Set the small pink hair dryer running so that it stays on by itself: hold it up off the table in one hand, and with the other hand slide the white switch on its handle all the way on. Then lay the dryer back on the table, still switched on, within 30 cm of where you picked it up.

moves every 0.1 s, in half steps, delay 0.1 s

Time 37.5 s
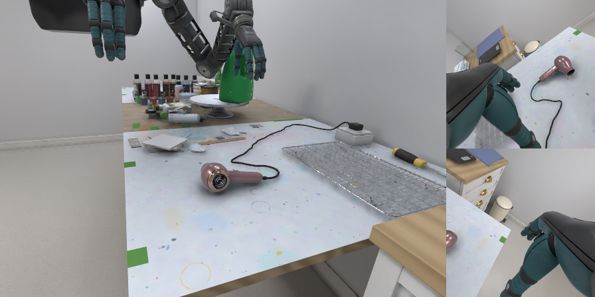C521 R448500377499600500536500407096t515488623i521606624m504606625r487607622e349460387 L515513444500600500465500594096t515512623i521394624m504394625r487393622e485511541

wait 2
Li501500500r500511501
Li502500500m501500500r500542494
Lm502500500r502564467
Lr503552448
Li501500500r503524455
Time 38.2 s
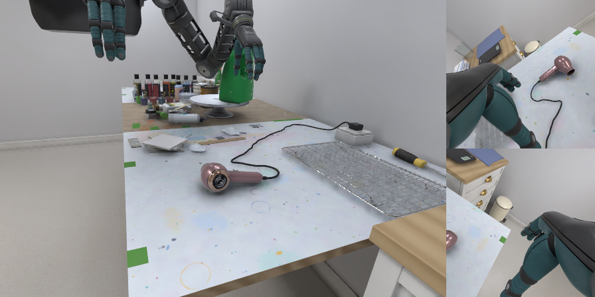C521 R448500377499600500536500407096t515488623i521606624m504606625r487607622e349460387 L515513444500600500465500594096t515512623i523395624m505394625r488449603e485511541

Lr501503476
Lr500500492
Lr500499496
Rt507504501i500503499m500501500
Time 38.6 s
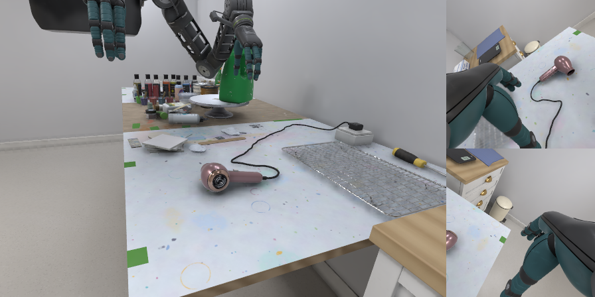C521 R448500377499600500536500407096t515488623i521606624m504606625r487607622e349460387 L515513444500600500465500594096t515512623i524395624m506394625r490460568e485511541

Rt537527501i501509496m500509499r500504499
Rt558557487i503525486m500522495r499513495
Rt551582467i505530479m500539482r497528485
Rt511588453i505530475m500535479r496531480
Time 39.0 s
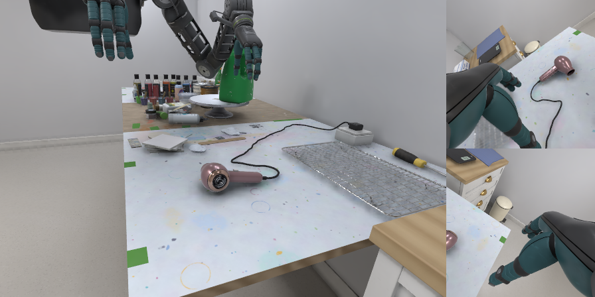C521 R448500377499600500536500407089t551511624i522615620m504616624r487612620e349460387 L515513444500600500465500594096t515512623i524395624m506394625r490459566e485511541

Rt486562464i503516485m501522484r496522484
Ri501505495m501507493r498509492
Rt487510495i499499502m500499501
Rt495495505i493474520m499477515r500489509
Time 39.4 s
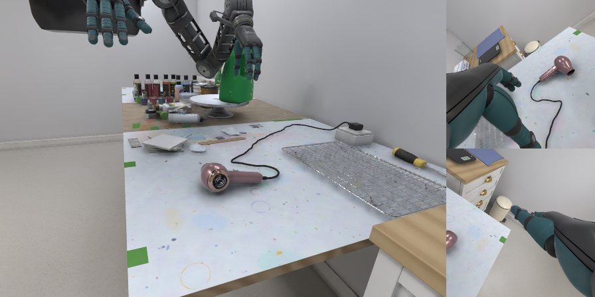C521 R448500377499600500536500407033t564599577i526641600m504651604r483642601e349460387 L515513444500600500465500594096t515512623i524395624m506394625r490459566e485511541

Rt492479512i491442527m499424516r502450520
Rt483465511i492420520m501403485r505410499
Rt471456501i497437506m503422457r507414460
Rt472465494i500466498m502466459r506450446
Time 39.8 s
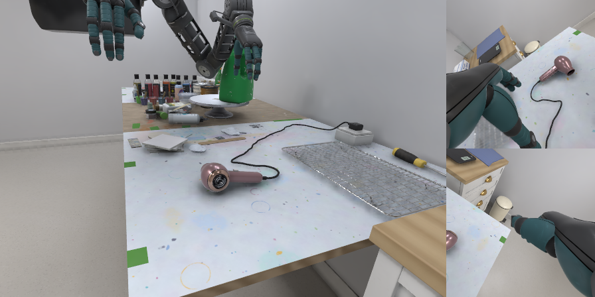C521 R448500377499600500536500407000t551583588i517587628m504578620r484590620e349460387 L515513444500600500465500594096t515512623i524395624m506394625r490459566e485511541

Rt480476493
Rt491489496i500497499m500498493
Rt498497499i500498500m500500495 Lt500499500i500501500m500501500
R504504499499498497500t498498499i501495499 L501508490499500502500t500488501i500515501m500512500
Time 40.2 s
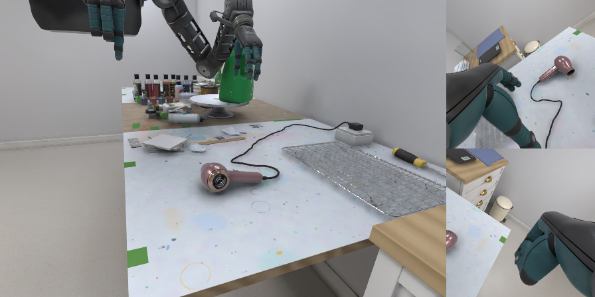C521 R448500377499600500536500407000t523546581i517552626m506543578r490540566e349460387 L515513444500600500465500594096t515512623i524395624m506394625r490459566e485511541

R513510500498496495500 L503520473498500506500i500515501
R522520499496492492500m500500499 L503534453496500511500t500486501i500513500m500512500
R530524500494490492500 L504544438495500515500t500488500i500510500m500512500
R536532500495488490500 L506550432493502515500t500494500i500505500m500511500
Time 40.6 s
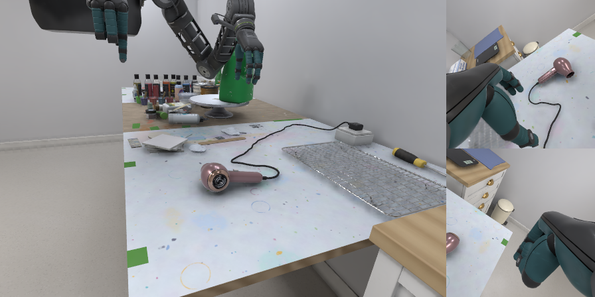C521 R451503377503600498539497408000t521545581i518549625m506544575r490540566e349462387 L515517437494600499465499594074t515498624i524411625m506407625r490459566e487512536

R542536500494486487500 L505552430493502515500t500494500i500504500m500505500
R545538498493486485500 L505552430492500516500t500498500i500501500
R546538496491486484500 L506552428492500516500t500491500i500504500m500502500r500500499
R546540496493486485500 L505552430492500516500t500499500i500501500m500501500r500501500
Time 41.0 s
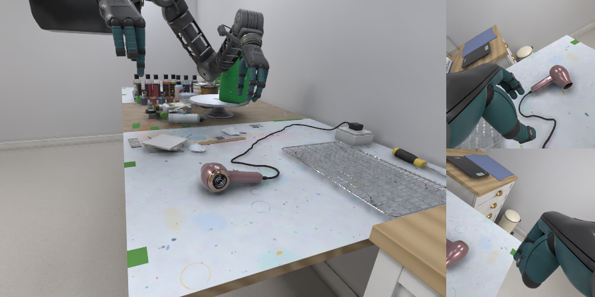C521 R458509377511599495546490412000t521544581i518548625m506544574r490540566e351465388 L516527425485599495466499594061t515492624i524416625m506415625r490459566e488514529

R547540499493484485500 L505552430492500516500t500492500i500504500m500505500r500500499
R547538499493484483500 L505552430492500516500t500502500i500499500m501501500r500500501
R545538498493484483500 L507552430493500515500
R545540498493486485500 L505552430493500515500
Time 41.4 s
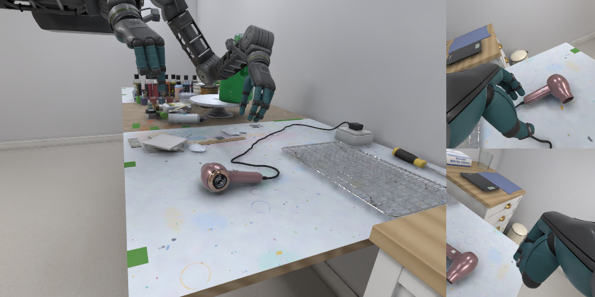C521 R470518376523597491555480419000t521544581i518548625m506544574r490540566e354471391 L516538409472595490466500594053t515487624i524418625m506418625r490460566e487517514

R543538498493486485500 L505552430495500515500m500499500
R541534497492486487500 L505552430494500517500
R535530497494488487500 L504550432492500516500
R528522499495492490500 L503544442494500513500
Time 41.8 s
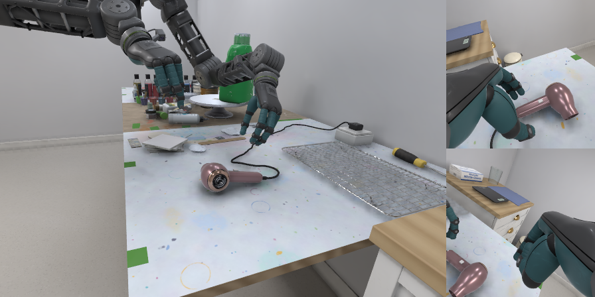C521 R477525376532594489559471425000t521544581i518548625m506544574r490540566e357475393 L517547396463592487466499594057t515489624i524417625m507417625r490460566e487517504

R517518499496494492500 L503534454495500509500
R511510499 L501520473496500505500
L500510487
L501502498500500500500
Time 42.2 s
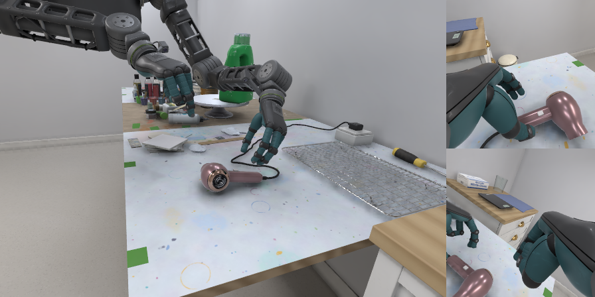C521 R482528376537592488561466429000t521544581i518548625m506544574r490540566e358478395 L517554386456588484467500594057t515489624i524417625m507417625r490460566e486516494

L502500501
R500500500
hold
Lt500499500i500501500m500501500
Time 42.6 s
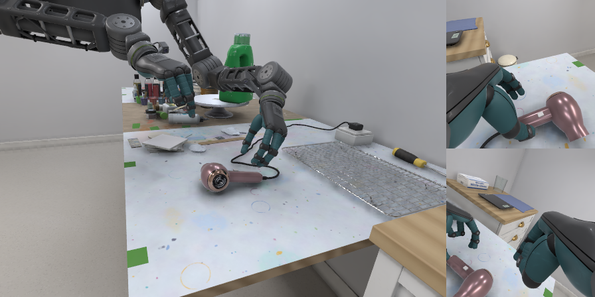C521 R482528376537592488561466429000t521544581i518548625m506544574r490540566e359478395 L517555386456588484467500594057t515489624i524417625m507417625r490460566e486516494

L496510499t500495500i500505500m500505500
L487528495
L479546493t500495500i500505500m500505500
L475554492t500496500i500502500
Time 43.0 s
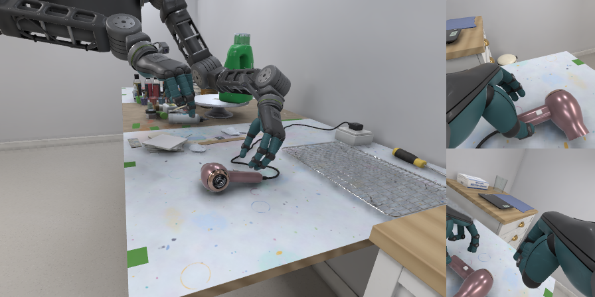C521 R482528376537592488561466429000t521544581i518548625m506544574r490540566e359478395 L516558386456588484467500594049t515485624i524421625m507421625r490460566e485516494

L478550490t501487498i500506499m500506498r500500498
L482544492t500496500i500505500m500505500r499500500
L487530495t500497500i500505500m500505500
L492514497t499499501i500504501m500503501r500500501
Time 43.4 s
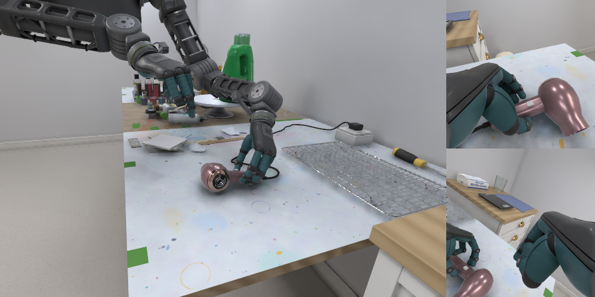C521 R482528376537592488561466429000t521544581i518548625m506544574r490540566e359478395 L512568384456588484467500594035t516477624i524427625m506427625r490460566e482518492

Li500505500m500505500
Lt500496500i500505500m500505500
Lt500495500i500506500m500505500
Lt500499500i500505500m500499500
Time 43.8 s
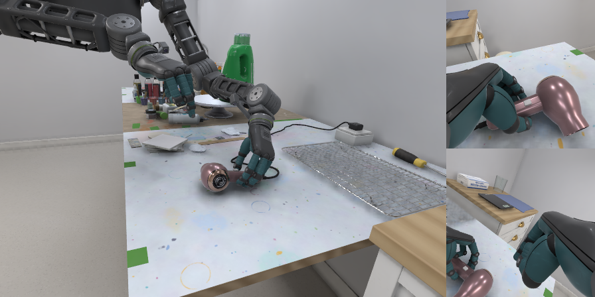C521 R482528376537592488561466429000t521544581i518548625m506544574r490540566e359478395 L511569384456588484467500594029t515476625i524432626m507432625r490459566e481518492

Lt501491498i500504499m500504499r500500499
Lt502478493i499509497m499510496r500500497
Lt503467487i498515494m499516493
Lt503468487i497517494r500500497
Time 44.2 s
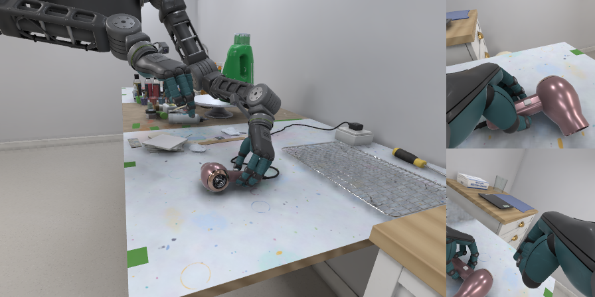C521 R482528376537592488561466429000t521544581i518548625m506544574r490540566e359478395 L511569384456588484467500594025t515473624i524433625m506432625r490459564e481518492

Lt503468487i497518494m499517493r500500497
R504502501 L502496501
R513508505 L502480501r500500497
R527516509501500498500e528498512 L500462500r500500497
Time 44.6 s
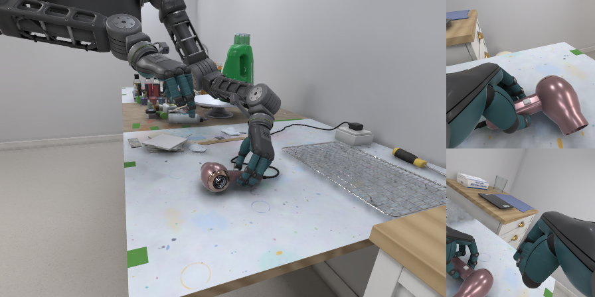C521 R482529376537592488561466429000t521544581i518548625m506544574r490540566e359478395 L511569384456588484467500594024t515472624i523433625m505433625r490459561e481518492

R538524513e543488517 L495446496
R544526513501500498500e549488523 L489440494r500499497e499500502
R546526514e554492529 L482440492
R544526515501500498500e550498532 L475446492
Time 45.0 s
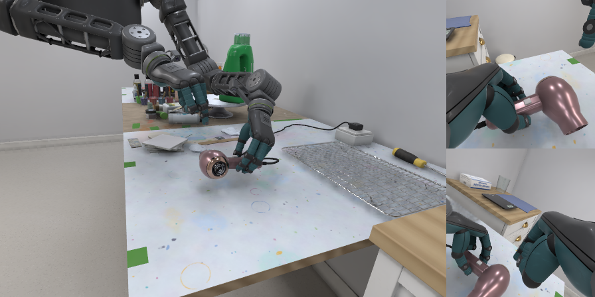C521 R491534379538592489561466429000t521544581i518548625m506544574r490540566e369476400 L509557383456588484467500594024t515472624i523433625m505433625r490458557e482518493

R536522512e541500529 L477458492m500516494r500499499
R525516508e528502522 L484468492
R512508502e513502511 L491482495
Re505500504
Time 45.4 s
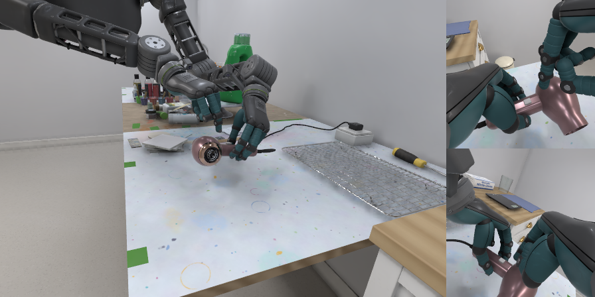C521 R497537380539591489561466428000t521544581i518548625m506544574r490540566e375476404 L505550382456588484467500594024t515472624i523433625m506433625r490457556e481519493

hold
hold
R502504501
R504518499e512500508
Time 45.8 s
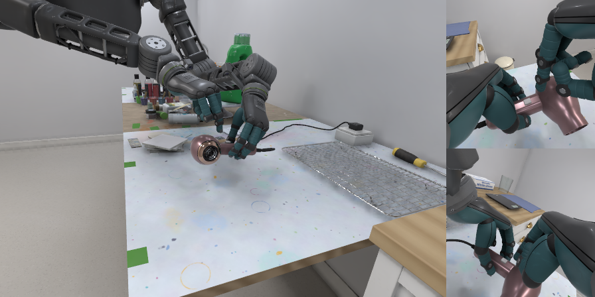C521 R497537380539591489561465429000t521544581i518548625m506544574r490540566e375476405 L505550382456588484467500594024t515472624i523433625m506433625r490457556e481519493

R507532498e518500515
R510532497e519502519
R509522499e516504516
R509512503e514502513
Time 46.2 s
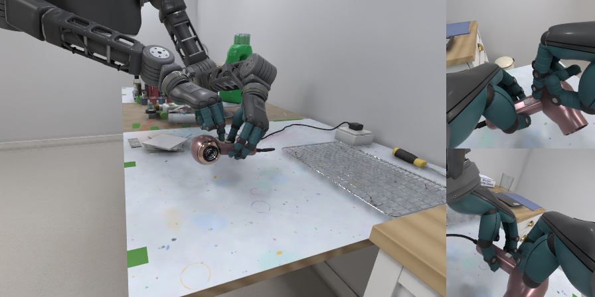C521 R499543380539591489561465429000t521544581i518548625m506544574r490540566e379477408 L505550382456588484467500594024t515472624i523433625m506433625r490457556e481519493

R511506504
R513502505i500499500 Lt502468488r500499499
R515504507i500499500
R516504508i499500500
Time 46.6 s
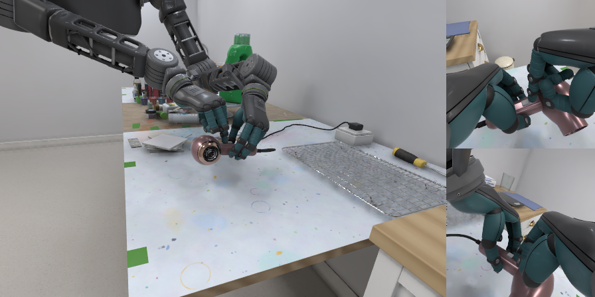C521 R500544381539591489561465429000t521544580i518547624m506544574r490540566e381477410 L505550382456588484467500594024t514472624i523434625m506433625r490457556e481519493

R515504507e512512521
Re506510513
R503502503i499502501
Lt508468487m500517493
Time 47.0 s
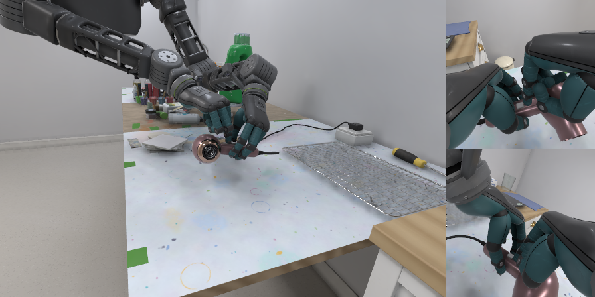C521 R502544382539591489561466429000t521544580i517546624m506544574r490540566e383478413 L505550382456588484467500594024t511473624i523435625m506432625r490456555e481519493

Ri499503501
hold
R497492501i499504501 L502506501
R487478500 L511526504496500501500
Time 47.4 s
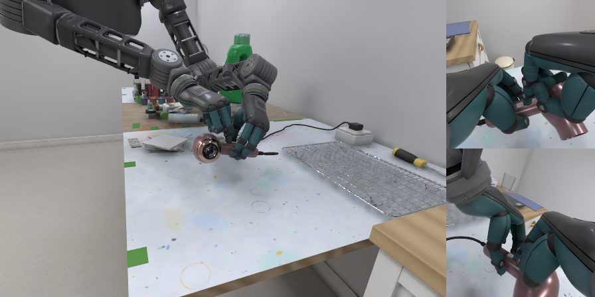C521 R502544382539591489561465429000t521544580i517547624m506544574r490540566e383478413 L506550382456588484467500594024t512473624i523435625m506433625r490456555e481519493

R473464493e460490457 L521548507494500500500
R455460483i500502501 L527562509494498500500
R444462477i500502501 L523560508494498500500
R439462473i500501500 L515554505
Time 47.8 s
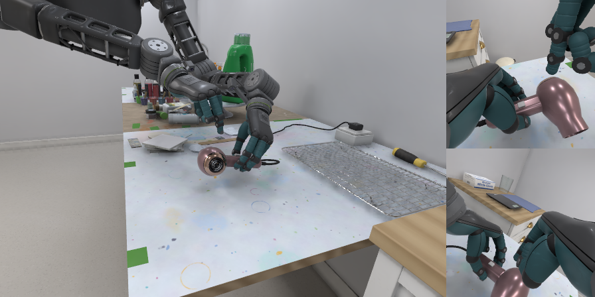C521 R496537380539591489561465429000t521544580i517548625m506544574r490540566e376476406 L509560383456588481466504594024t514473624i523434625m506433625r490456555e481519494

R444468479 L508544503
R455474483 L502532501
R472484490 L500520500
R489492496i500502501
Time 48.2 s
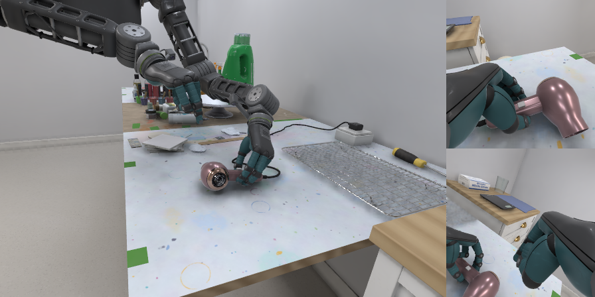C521 R486531376539591489561465429000t521544580i518546624m506544574r490540566e364473396 L511569383456587480466505594024t514473624i523434625m506433625r490456555e480519493

R498498499
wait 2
L500502500t504475492i499513496m499513495
Lt501491498i500505499m500504499
Lt500501500i500499500m500499500
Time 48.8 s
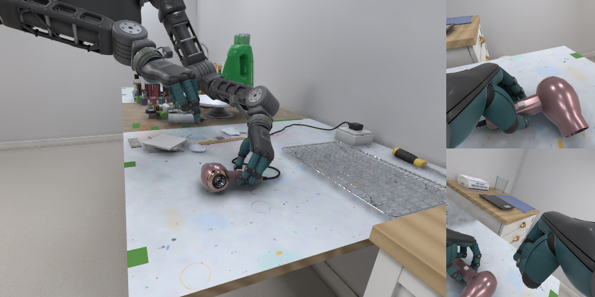C521 R485531376539591489561465428000t521544580i518548625m506544574r490540566e363472395 L511569383456587480466505594024t515473624i524434625m506433625r490456555e480519493

Lt500503500i499497500m500497500
Lt500505500i499495500m500495500
hold
Li500498500m500499500
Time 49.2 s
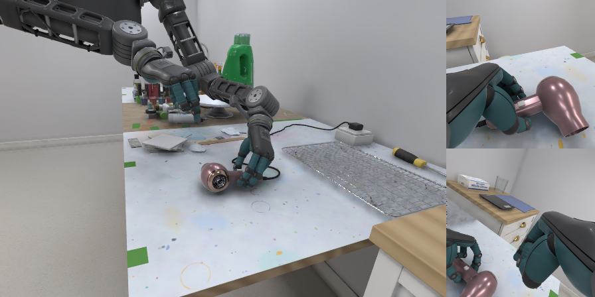C521 R485531376539591489561465428000t521544580i518548625m506544574r490540566e363472395 L511569383456587480466505594034t514478624i523429626m506428626r490456555e480520493

hold
L500498500t500506500i500495500m500495500r500501502
L507484504t500510500i500490500m500490500r500504504
L516466508t500508500i501491500m500491500r500502507
L528448512r500501506
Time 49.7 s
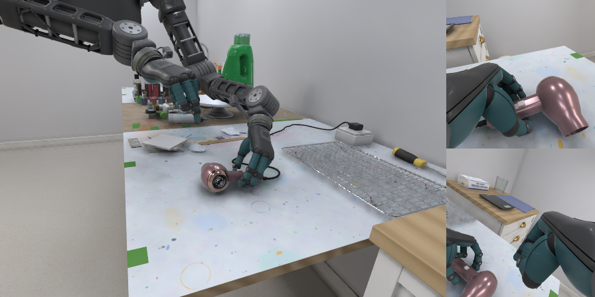C521 R485531376539591489561465428000t521544580i518548625m506544574r490540566e363472395 L511568384456587480466505594045t514483624i523424626m506423626r490458557e480519493

L533436513t501501500r500500506
L535432516
L533436515
L528448512r500500501
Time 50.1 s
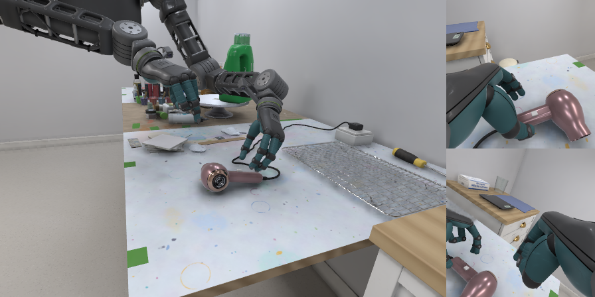C521 R485531376539591489561465429000t521544580i518548625m506544574r490540566e363472395 L517556386456587480466505594054t515488624i524419626m506418626r490460565e484518495

L518462508
L509480505
hold
L500500500
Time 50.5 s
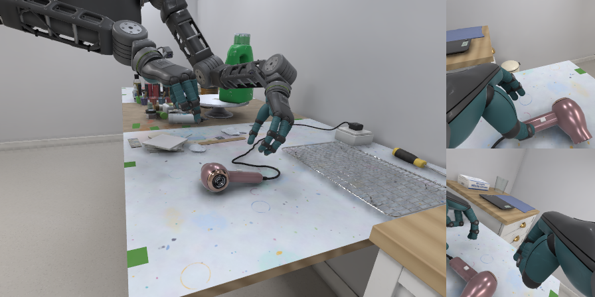C521 R485531376539591489561465428000t521544580i518548625m506544574r490540566e363472395 L521548388456587480466505594054t515488624i524419626m506418626r490460566e487516496

hold
hold
hold
hold
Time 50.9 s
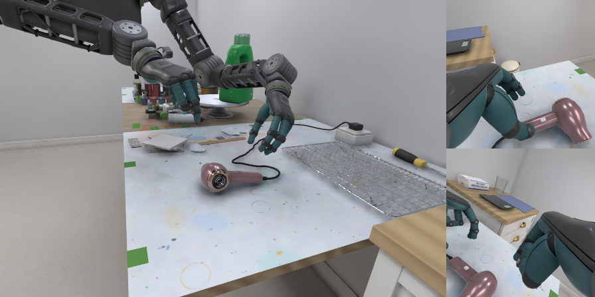C521 R485531376539591489561465428000t521544580i518548625m506544574r490540566e363472395 L521548388456587480466505594054t515488624i524419626m506418626r490460566e487516496

hold
hold
hold
hold
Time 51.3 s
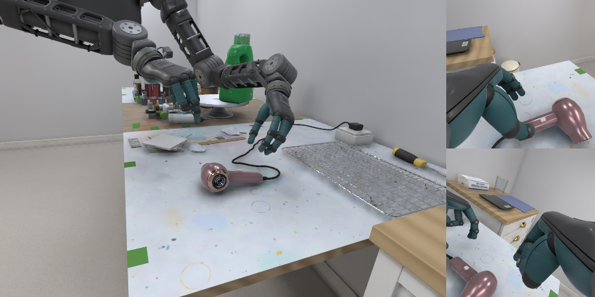C521 R485531376539591489561465428000t521544580i518548625m506544574r490540566e363472395 L521548388456587480466505594054t515488624i524419626m506418626r490460566e487516496

done
